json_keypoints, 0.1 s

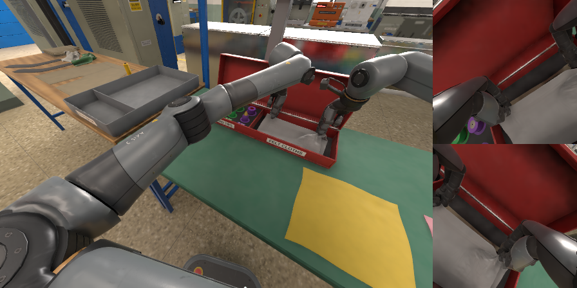R 621 -257 68, -30 10 -95, 91 -28 -31, 0, tips 16 41 122, 24 51 125, 6 50 124, -14 43 57. L 679 -86 69, -32 8 -94, -90 27 33, 0, tips 18 -45 121, 24 -56 126, 6 -53 123, -14 -43 56. Base. Head 14 46. Camera 128 20 418, 68 17 -72, 25 -97 0
{"right": {"points": [657.3, -268.2, 181.8, 612.3, -253.8, 71.1, 630.5, -259.4, 64.8], "thumb": [16.1, 41.2, 122.2], "index": [23.8, 51.0, 125.1], "middle": [5.6, 50.4, 123.6], "ring": [-13.6, 42.9, 56.5]}, "left": {"points": [717.1, -96.5, 182.2, 670.0, -83.7, 72.1, 688.0, -89.2, 65.6], "thumb": [17.6, -44.8, 121.4], "index": [24.3, -56.4, 126.0], "middle": [5.6, -53.4, 123.0], "ring": [-13.6, -42.9, 56.3]}, "base": [0.0, 0.0, 0.000], "head": [0.249, 0.798]}

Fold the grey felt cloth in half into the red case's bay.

{"right": {"points": [661.3, -269.0, 179.3, 615.6, -254.5, 68.9, 633.7, -260.1, 62.5], "thumb": [22.5, 76.2, 102.4], "index": [21.8, 28.3, 114.1], "middle": [5.6, 34.2, 113.3], "ring": [-13.4, 42.1, 56.7]}, "left": {"points": [720.8, -97.8, 179.8, 673.2, -84.5, 70.0, 691.2, -90.0, 63.3], "thumb": [22.6, -75.5, 103.6], "index": [22.3, -31.6, 114.4], "middle": [5.6, -40.0, 115.3], "ring": [-13.4, -43.0, 56.2]}, "base": [0.2, 0.0, 0.000]}
